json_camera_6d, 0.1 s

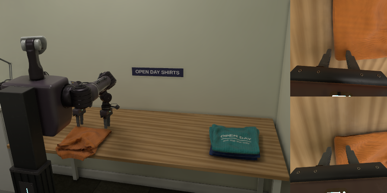R -269 208 2089, 1 98 22, -27 22 -94, 39. L -472 199 2138, 1 97 23, -28 22 -93, 40. Base. Camera 938, -5 -94 -33
{"right": {"position": [-0.269, 0.208, 2.089], "rotation": [0.962, 0.047, -0.268, -0.272, 0.216, -0.938], "gripper": 0.039}, "left": {"position": [-0.472, 0.199, 2.138], "rotation": [0.960, 0.053, -0.277, -0.281, 0.222, -0.934], "gripper": 0.040}, "base": [0.000, 0.000, 0.000]}

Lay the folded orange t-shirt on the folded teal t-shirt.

{"right": {"position": [-0.270, 0.211, 2.090], "rotation": [0.962, 0.047, -0.268, -0.272, 0.216, -0.938], "gripper": 0.039}, "left": {"position": [-0.472, 0.203, 2.139], "rotation": [0.959, 0.053, -0.277, -0.282, 0.221, -0.934], "gripper": 0.040}, "base": [0.000, 0.000, 0.000]}
